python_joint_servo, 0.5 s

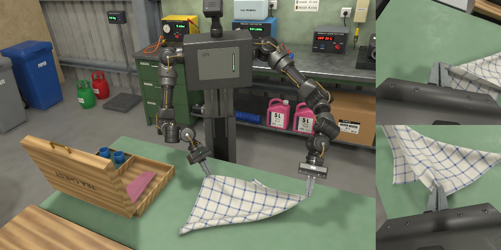R joints 18 9 -14 103 -72 -60 54, 534 -88 120, 49 41 -77, 65 -76 0, 2. L joints 51 36 -48 65 -45 -20 62, 731 320 149, 61 -28 -74, -40 -92 1, 2. Torso joints 884. Base. Camera 1679 -69 1102, -85 -7 -52, -2 100 -9
right.servo_j([0.315, 0.153, -0.245, 1.801, -1.254, -1.053, 0.944])
right.gripper.move(0.002)
left.servo_j([0.893, 0.635, -0.844, 1.133, -0.787, -0.352, 1.086])
left.gripper.move(0.002)
torso.move(0.884)
base.move(0.000, 0.000, 0.000)

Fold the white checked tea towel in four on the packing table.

right.servo_j([0.033, 0.201, -0.057, 2.134, -0.999, -0.757, 0.692])
right.gripper.move(0.000)
left.servo_j([0.755, 0.832, -0.733, 1.492, -0.776, -0.156, 1.069])
left.gripper.move(0.000)
